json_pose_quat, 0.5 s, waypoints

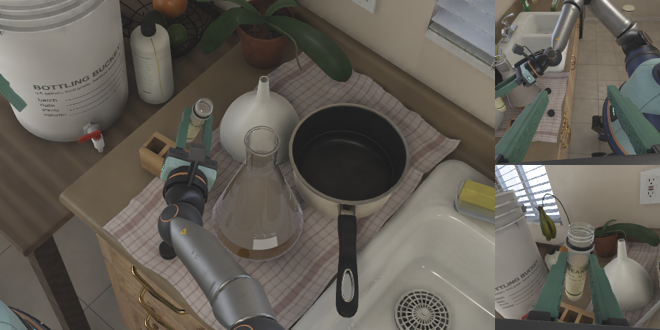R 553 21 250, 78 60 -18, 53 -79 -32, 26. L 265 123 441, 8 -83 -56, -99 -12 4, 80. Camera 9 -544 1339, 41 34 -84, 66 -75 2
{"right": {"position": [0.553, 0.021, 0.250], "rotation": [0.302, -0.757, -0.123, -0.566], "gripper": 0.026}, "left": {"position": [0.265, 0.123, 0.441], "rotation": [0.325, 0.666, -0.578, 0.340], "gripper": 0.080}}

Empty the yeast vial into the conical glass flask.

{"right": {"position": [0.553, -0.020, 0.283], "rotation": [0.382, -0.750, 0.012, -0.541], "gripper": 0.000}, "left": {"rotation": [0.325, 0.667, -0.578, 0.340]}}
